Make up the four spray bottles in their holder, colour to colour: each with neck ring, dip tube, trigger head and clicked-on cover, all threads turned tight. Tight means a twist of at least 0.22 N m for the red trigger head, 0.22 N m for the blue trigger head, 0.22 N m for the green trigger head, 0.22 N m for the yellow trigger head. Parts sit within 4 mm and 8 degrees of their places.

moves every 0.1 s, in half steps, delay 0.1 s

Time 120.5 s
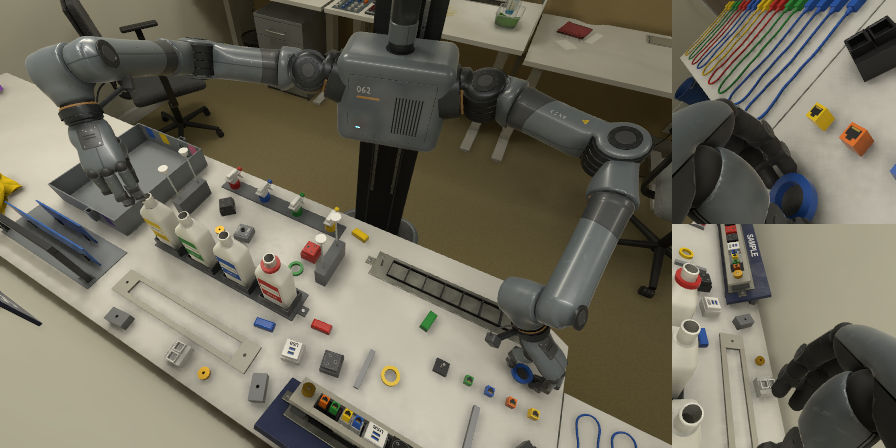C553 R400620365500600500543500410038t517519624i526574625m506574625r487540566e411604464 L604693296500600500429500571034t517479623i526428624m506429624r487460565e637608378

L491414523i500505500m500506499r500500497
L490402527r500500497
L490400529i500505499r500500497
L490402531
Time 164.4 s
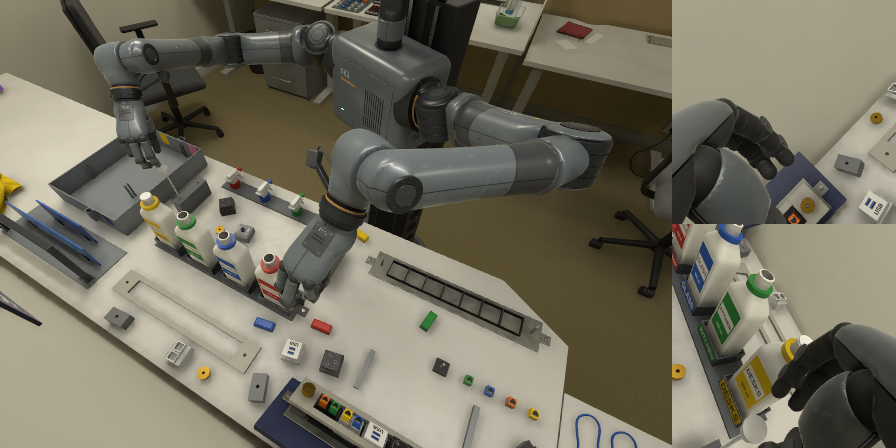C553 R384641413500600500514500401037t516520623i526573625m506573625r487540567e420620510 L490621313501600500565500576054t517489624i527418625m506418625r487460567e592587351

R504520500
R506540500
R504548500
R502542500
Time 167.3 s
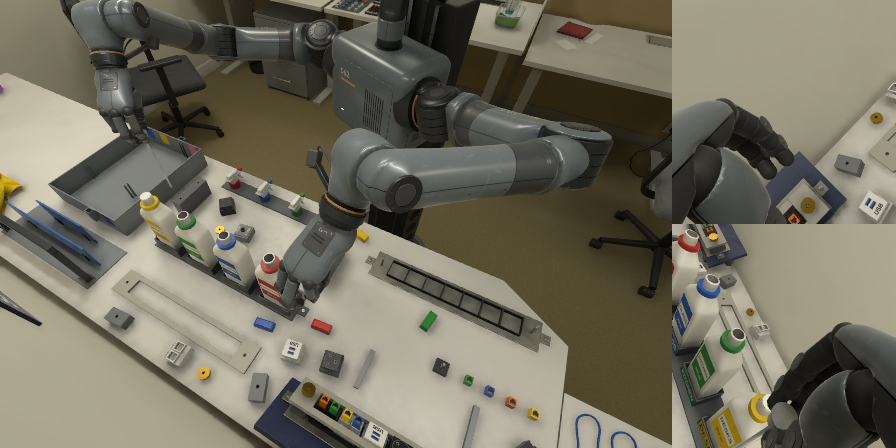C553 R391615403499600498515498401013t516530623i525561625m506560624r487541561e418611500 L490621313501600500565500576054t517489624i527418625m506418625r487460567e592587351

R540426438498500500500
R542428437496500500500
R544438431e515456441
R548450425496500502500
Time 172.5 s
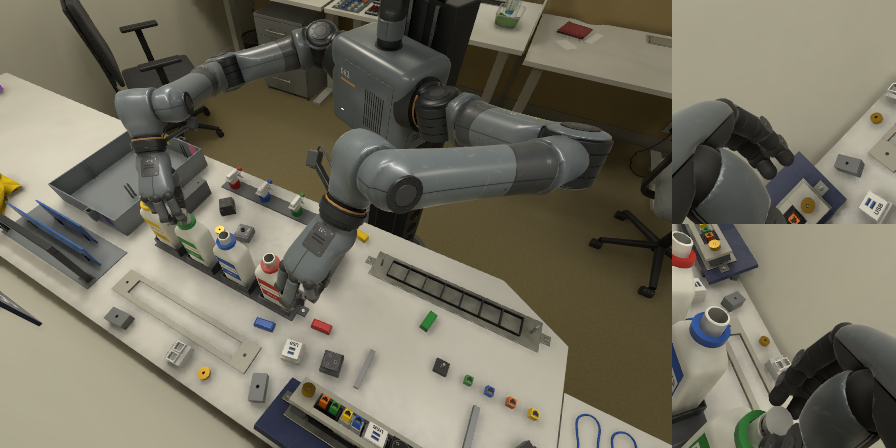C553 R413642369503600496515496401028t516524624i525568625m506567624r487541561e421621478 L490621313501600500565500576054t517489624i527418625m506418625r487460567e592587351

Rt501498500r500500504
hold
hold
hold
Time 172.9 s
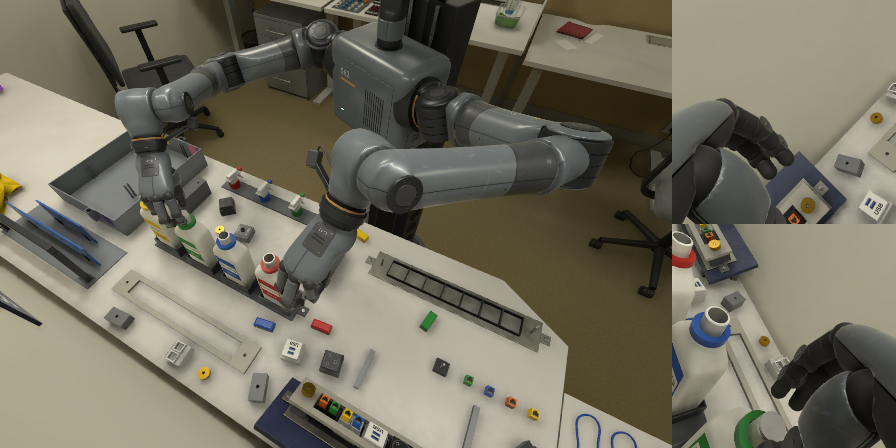C553 R413642369503600496515496401037t517520624i526573625m506573624r487540566e421621478 L490621313501600500565500576054t517489624i527418625m506418625r487460567e592587351

hold
hold
hold
R504492502
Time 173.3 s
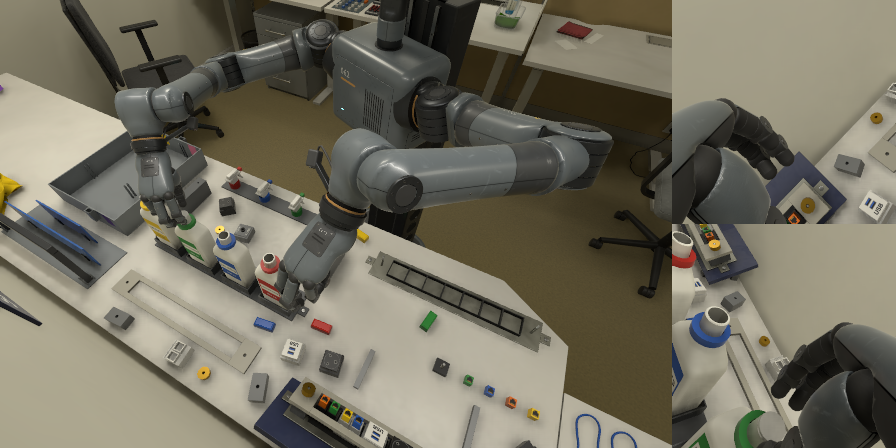C553 R413642369503600496515496401037t517520624i526573625m506573624r487541566e421621478 L490621313501600500565500576054t517489624i527418625m506418625r487460567e592587351

R514478501
R538474502
R572484504502500502500
R596496504e498502506
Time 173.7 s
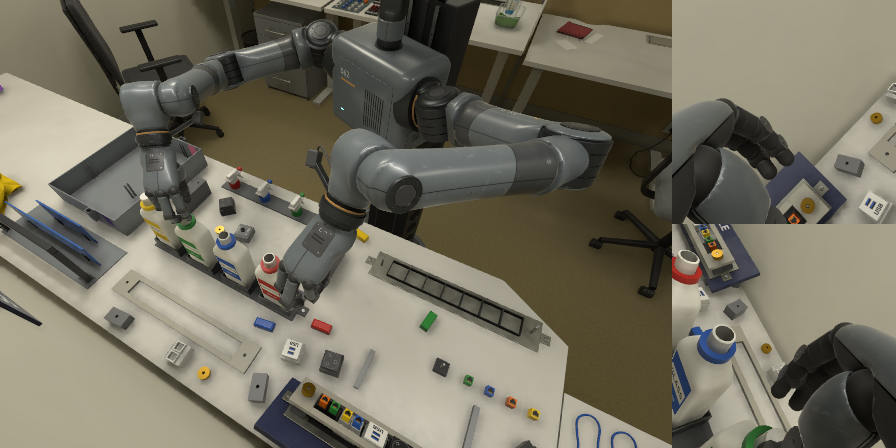C553 R419638369503600496515496401037t517520624i526573625m506573624r487541566e421620478 L490621313501600500565500576054t517489624i527418625m506418625r487460567e592587351

R606500504e498500504
R606502504502500500500
R606504504
R606504502
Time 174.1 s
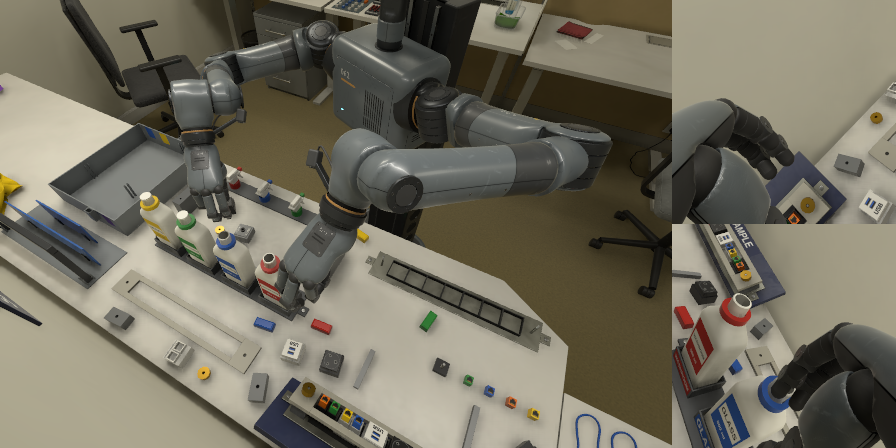C553 R442638370502600498515497401037t517520624i526573625m506573624r487541566e421620479 L490621313501600500565500576054t517489624i527418625m506418625r487460567e591588351

R606504502500500502500
R606504504502500502500
R607504506
R606504504
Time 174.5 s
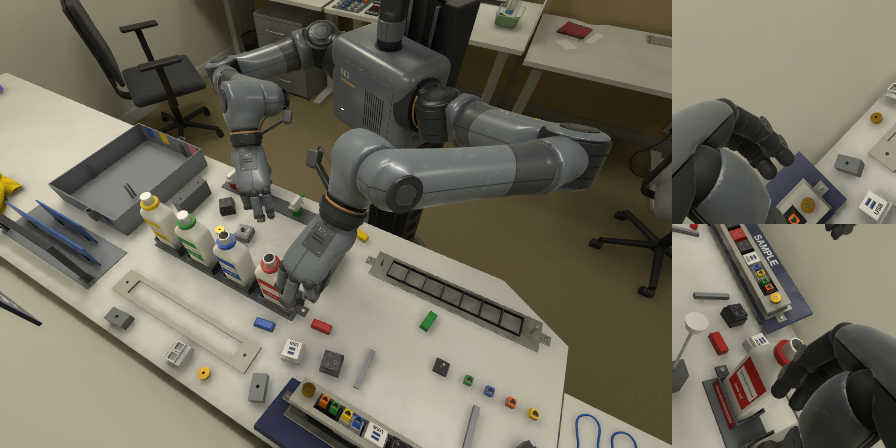C553 R465639371501600499514498401037t517520624i526573625m506573624r487541566e423621473 L490621313501600500565500576054t517489624i527418625m506418625r487460567e591588351

R606502504500500502500
R604502504502500502500
R602504504
R588504503
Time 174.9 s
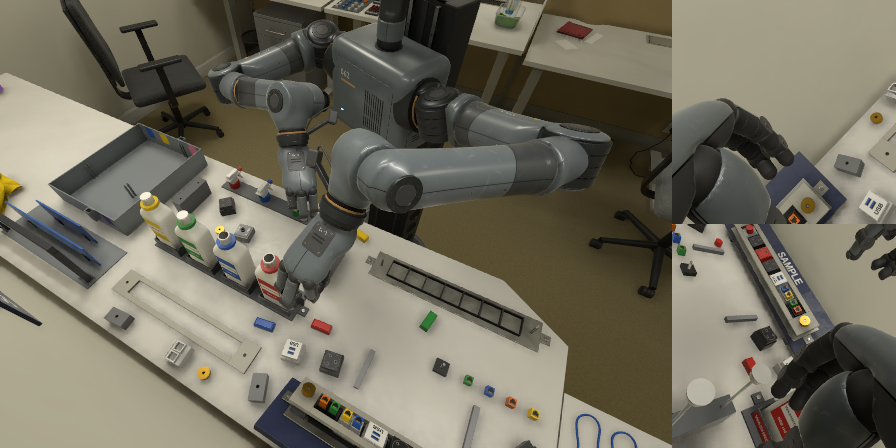C553 R488640372500600500514500401037t517520624i526573625m506573624r487541566e427621463 L490621313501600500565500576054t517489624i527418625m506418625r487460567e591588351

R566502502
R538502502500500500500
R514500501
hold
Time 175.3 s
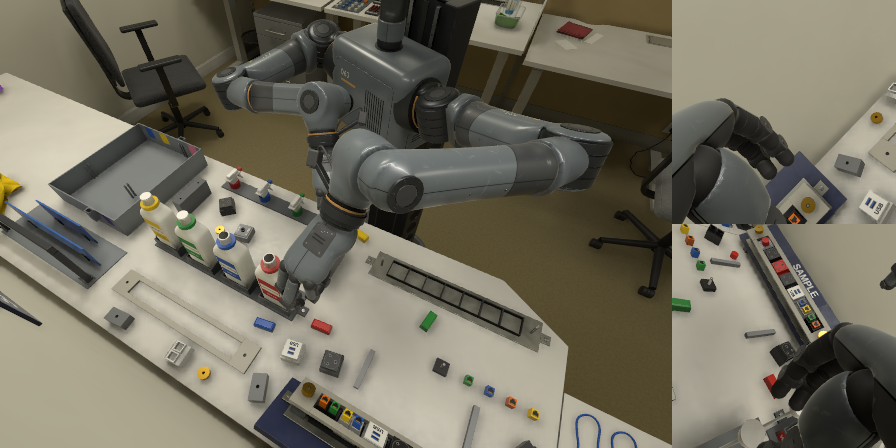C553 R501641372500600500514500401037t517520624i526573625m506573624r487541566e432620455 L490621313501600500565500576054t517489624i527418625m506418625r487460567e591588351

hold
hold
R500512502
R502526504
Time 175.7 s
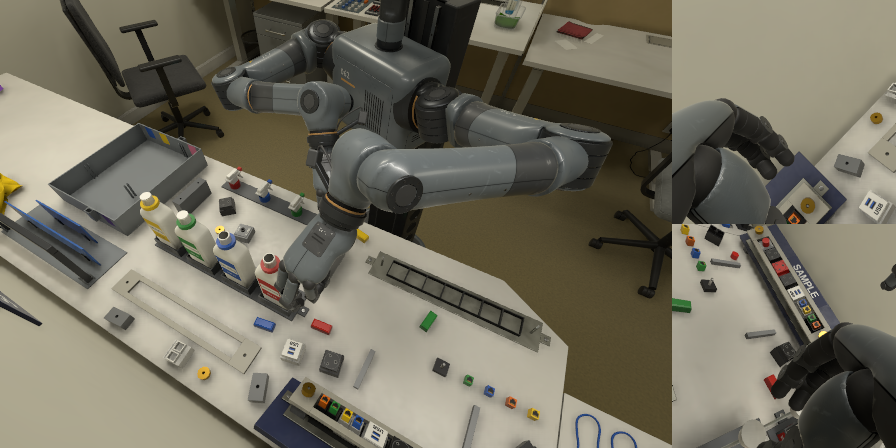C553 R501641372500600500514500401037t517520624i526573625m506573624r487541566e432620455 L490621313501600500565500576054t517489624i527418625m506418625r487460567e591588351

R502534504
R500538504
R500534502
R502526502
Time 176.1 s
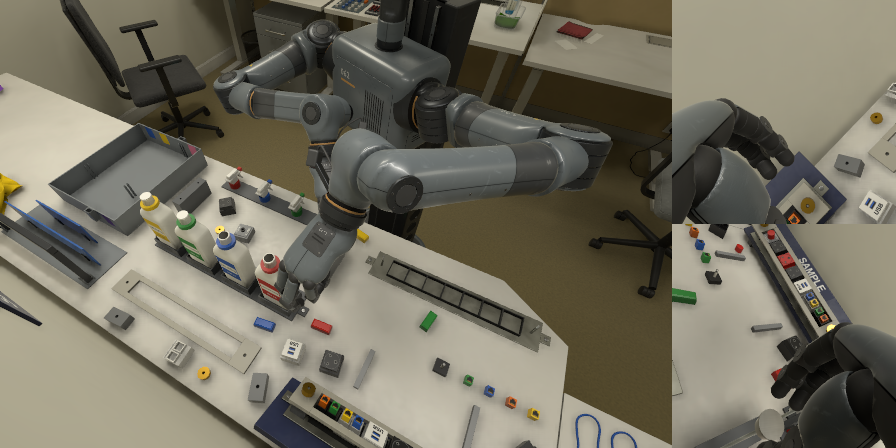C553 R501648373500600500514500401037t517520624i526573625m506573624r487541566e432623456 L490621313501600500565500576054t517489624i527418625m506418625r487460567e592587351

R502516502
hold
hold
hold
R498500500t500506500i499493499m500496500 L513498483
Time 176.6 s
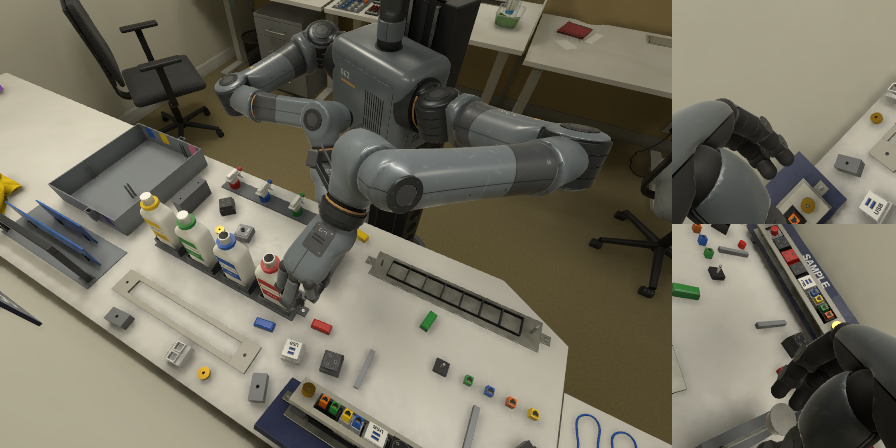C553 R501651373500600500514500401037t517520624i526573625m506573624r487541566e432625457 L490621313500600500565500576054t517489624i527418625m506418625r487460567e592587351

R498504500 L526496466
R500506498t500506500i499494500m500496501 L541496448
R502504498t500505500i500496500m500496500 L550496437
R502502500t500504500i500496500m500495500 L545494443500500502500
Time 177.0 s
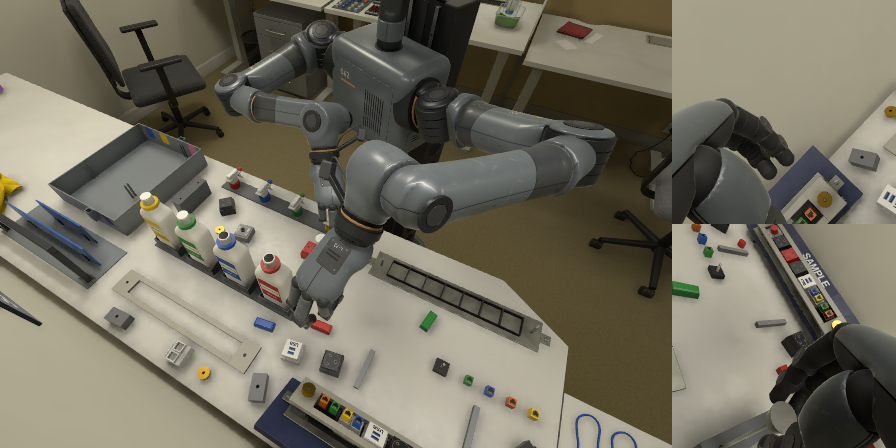C553 R501652373500600500514500401025t517526624i525567625m506569625r487541566e432626457 L497620304501600500565500576054t517489624i527418625m506418625r487460567e594587353

Rt500504500i499495500m500494500 L532496462
Rt500504500i500495500m500495500 L515498481
Rt500505500i500495500m500495500
Rt500500499i500499500m500495500
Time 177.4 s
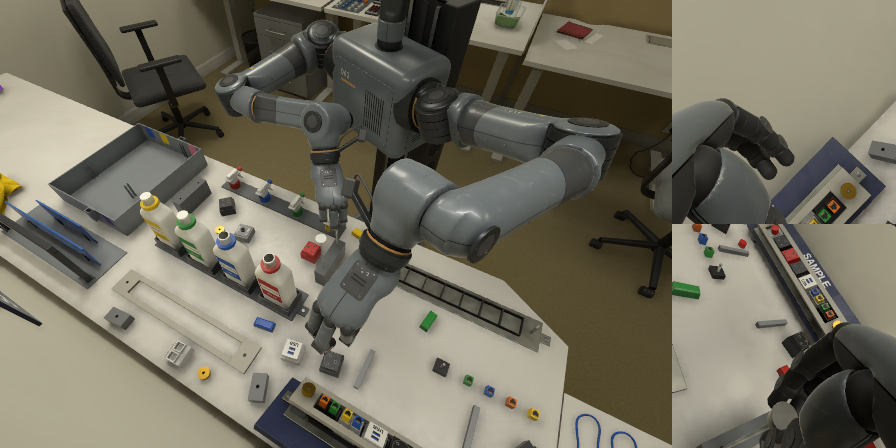C553 R501652373500600500514500401016t517530624i525562625m506563625r487541566e432626457 L503620297500600500564500576054t517489624i527418625m506418625r487460567e597587355

R500496500t500499500m500495500
R500480500t500503499i500497499m500499499e500484496
R500456500t501509498i500495499m500499499r500500499e498472494
R498430500i500496499m500500499r500500497
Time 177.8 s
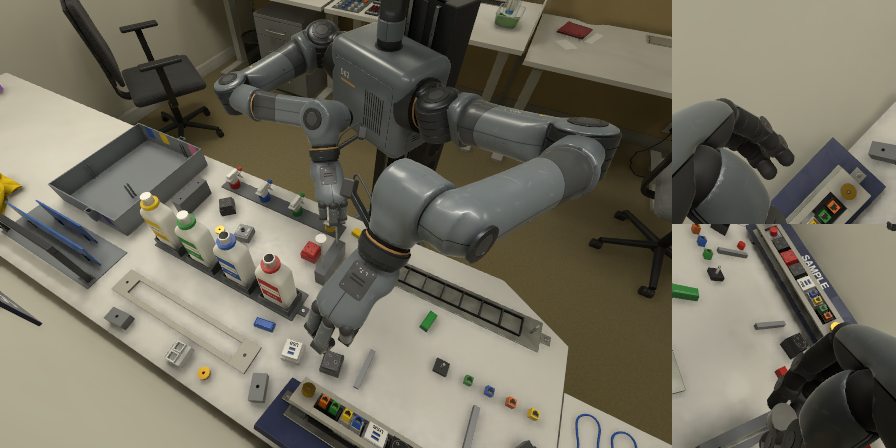C553 R501649373500600500514500401015t517529624i525561625m506560625r487541566e432625457 L502620297500600500565500576054t517489624i527418625m506418625r487460567e597587355

R494410500
R484402497t501506499m500498499r500500497
R471402492r500500497
R455408487
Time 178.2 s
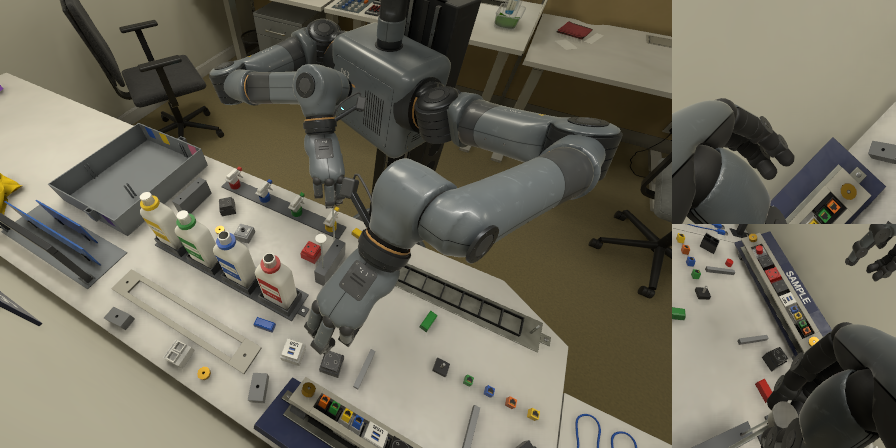C553 R498630372500600500515500401013t517531624i525561625m506561625r487541563e432616455 L503620297500600500564500576054t517489624i527418625m506418625r487460567e597587355

R443416483498500500500
R433424482
R425430480498500498500i500495499r500501499
R423434478
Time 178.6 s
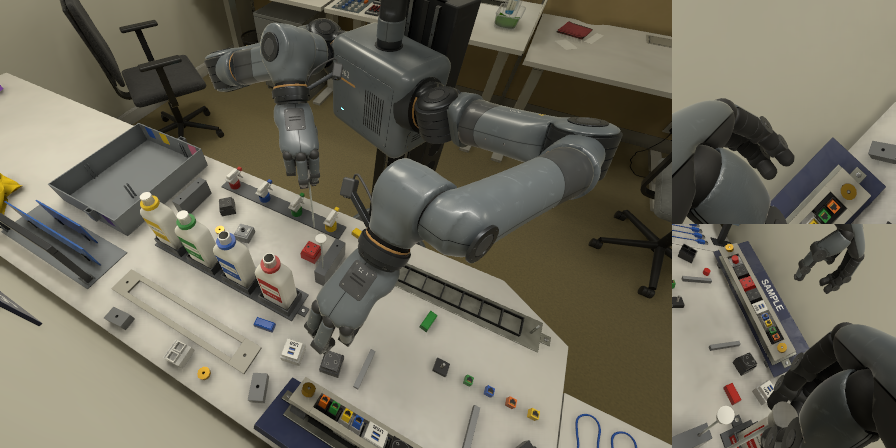C553 R486612369500600499515499401013t517532624i525561625m506561624r487541561e431607455 L502620297500600500565500576054t517489624i527418625m506418625r487460567e597587355

R419438477498500500500t500507498m500497499r500501499
R416444475496500500500r500500498 L502500500
R414452475t501507498r500500498
R410464475i500495498
